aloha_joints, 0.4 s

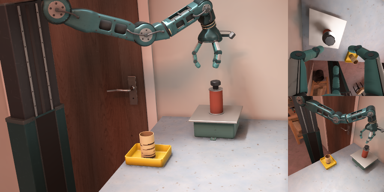R joints -47 62 53 15 -92 142, 485 432 1181, 5 -23 -97, -5 -97 23, 75, tips 0 -46 152, 40 23 153, -40 23 152. Torso joints 835. Base. Camera 1188 -1131 1570, -53 80 -28, 84 53 -8
[-0.817, 1.085, 0.927, 0.261, -1.611, 2.473, 0.51, 0.000, -0.046, 0.152, 0.040, 0.023, 0.153, -0.040, 0.023, 0.152, 0.835, 0.000, 0.000, 0.000]

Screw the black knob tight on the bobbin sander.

done
